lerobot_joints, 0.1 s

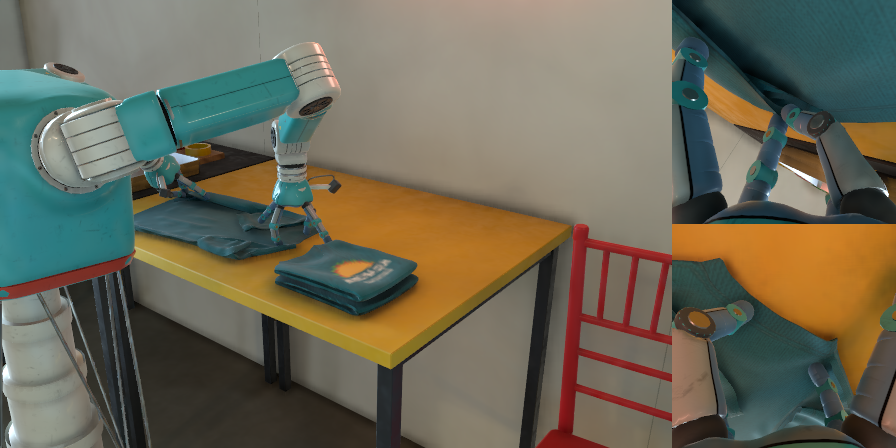R joints 101 41 -110 90 -74 57 56, 493 -152 14, 0 1 -100, -100 -10 0, 68, tips 0 -40 124, 96 0 108, 0 42 123, -96 0 109. L joints 75 56 -89 129 -148 88 -68, 463 225 34, 65 17 -74, -72 -18 -67, 0, tips 0 6 125, 76 0 122, 0 -4 127, -83 0 119. Torso joints 378. Base. Camera -354 -1146 534, 65 67 -36, 71 -70 -1
{"right_j1.pos": 100.6, "right_j2.pos": 40.9, "right_j3.pos": -110.0, "right_j4.pos": 90.2, "right_j5.pos": -73.9, "right_j6.pos": 57.5, "right_j7.pos": 55.8, "right_grip.pos": 54, "right_thumb_x.pos": 0.0, "right_thumb_y.pos": -40.2, "right_thumb_z.pos": 123.5, "right_index_x.pos": 96.2, "right_index_y.pos": 0.0, "right_index_z.pos": 108.4, "right_middle_x.pos": 0.0, "right_middle_y.pos": 41.6, "right_middle_z.pos": 123.2, "right_ring_x.pos": -96.2, "right_ring_y.pos": 0.0, "right_ring_z.pos": 108.6, "left_j1.pos": 74.6, "left_j2.pos": 56.1, "left_j3.pos": -88.6, "left_j4.pos": 129.5, "left_j5.pos": -147.8, "left_j6.pos": 88.2, "left_j7.pos": -68.4, "left_grip.pos": 0, "left_thumb_x.pos": 0.0, "left_thumb_y.pos": 6.4, "left_thumb_z.pos": 125.1, "left_index_x.pos": 75.7, "left_index_y.pos": 0.0, "left_index_z.pos": 121.9, "left_middle_x.pos": 0.0, "left_middle_y.pos": -4.4, "left_middle_z.pos": 127.2, "left_ring_x.pos": -82.9, "left_ring_y.pos": 0.0, "left_ring_z.pos": 118.9, "t1.pos": 377.7, "forward.pos": 0.0, "left.pos": 0.0, "turn_left.pos": 0.0}

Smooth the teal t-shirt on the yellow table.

{"right_j1.pos": 100.9, "right_j2.pos": 41.1, "right_j3.pos": -110.0, "right_j4.pos": 90.5, "right_j5.pos": -74.1, "right_j6.pos": 57.4, "right_j7.pos": 56.0, "right_grip.pos": 39, "right_thumb_x.pos": 0.0, "right_thumb_y.pos": -32.7, "right_thumb_z.pos": 123.0, "right_index_x.pos": 96.7, "right_index_y.pos": 0.0, "right_index_z.pos": 108.2, "right_middle_x.pos": 0.0, "right_middle_y.pos": 33.5, "right_middle_z.pos": 122.7, "right_ring_x.pos": -96.4, "right_ring_y.pos": 0.0, "right_ring_z.pos": 108.8, "left_j1.pos": 74.6, "left_j2.pos": 56.3, "left_j3.pos": -88.3, "left_j4.pos": 129.7, "left_j5.pos": -147.2, "left_j6.pos": 88.0, "left_j7.pos": -68.4, "left_grip.pos": 15, "left_thumb_x.pos": 0.0, "left_thumb_y.pos": 21.6, "left_thumb_z.pos": 123.5, "left_index_x.pos": 89.5, "left_index_y.pos": 0.0, "left_index_z.pos": 113.8, "left_middle_x.pos": 0.0, "left_middle_y.pos": -20.8, "left_middle_z.pos": 124.6, "left_ring_x.pos": -91.1, "left_ring_y.pos": 0.0, "left_ring_z.pos": 113.3, "t1.pos": 377.6, "forward.pos": 0.1, "left.pos": 0.0, "turn_left.pos": 0.0}
